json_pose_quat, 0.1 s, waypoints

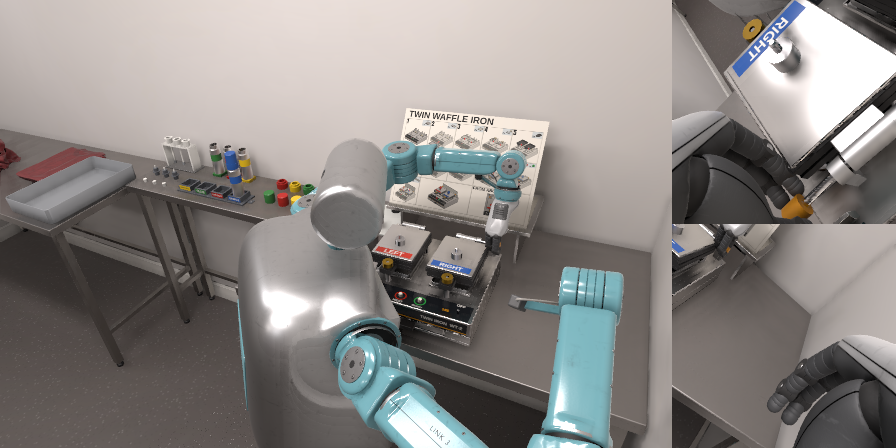R 400 -263 292, 0 0 -100, 77 64 0, 34, tips 15 22 125, 23 71 126, 6 71 125. L 548 208 148, 25 23 -94, 63 70 34, 17, tips 15 -30 125, 23 -62 126, 6 -63 126. Base. Camera -55 -711 909, 16 83 -54, 97 -24 -9
{"right": {"position": [0.400, -0.263, 0.292], "rotation": [0.002, 0.422, 0.906, 0.000], "gripper": 0.034, "thumb": [0.015, 0.022, 0.125], "index": [0.023, 0.071, 0.126], "middle": [0.006, 0.071, 0.125]}, "left": {"position": [0.548, 0.208, 0.148], "rotation": [0.077, 0.358, 0.918, 0.154], "gripper": 0.017, "thumb": [0.015, -0.030, 0.125], "index": [0.023, -0.062, 0.126], "middle": [0.006, -0.063, 0.126]}, "base": [0.000, 0.000, 0.000]}

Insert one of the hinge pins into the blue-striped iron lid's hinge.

{"right": {"position": [0.400, -0.262, 0.291], "gripper": 0.035, "thumb": [0.016, 0.022, 0.125]}, "left": {"position": [0.548, 0.209, 0.147], "rotation": [0.077, 0.359, 0.917, 0.154], "gripper": 0.023, "thumb": [0.015, -0.027, 0.125], "index": [0.023, -0.067, 0.126], "middle": [0.006, -0.067, 0.126]}}
